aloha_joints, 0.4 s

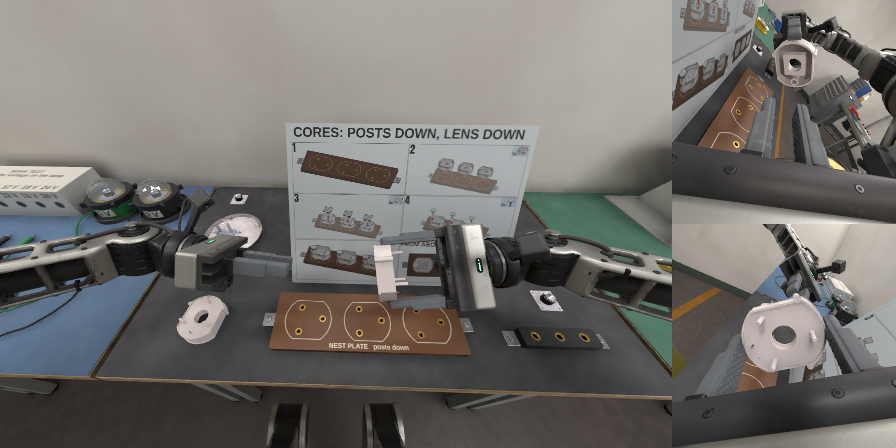R joints 52 74 -79 127 -13 39 -143, 293 -80 943, -6 100 -7, 81 9 58, 75. L joints 62 72 -90 123 -11 40 -72, 307 80 935, -7 -99 -10, -80 0 59, 19. Torso joints 342. Base. Head 0 46. Camera 121 0 1216, 70 0 -72, 0 -100 0
[1.091, 1.257, -1.563, 2.154, -0.190, 0.705, -1.261, 0.17, 0.905, 1.297, -1.377, 2.218, -0.225, 0.688, -2.498, 0.68, 0.342, 0.000, 0.000, 0.000, 0.001, 0.799]

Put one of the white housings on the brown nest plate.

[0.949, 1.168, -1.527, 2.193, 0.004, 0.640, -1.369, 0.17, 0.795, 1.028, -1.344, 2.204, -0.197, 0.522, -2.742, 0.59, 0.342, 0.000, 0.000, 0.000, 0.001, 0.798]
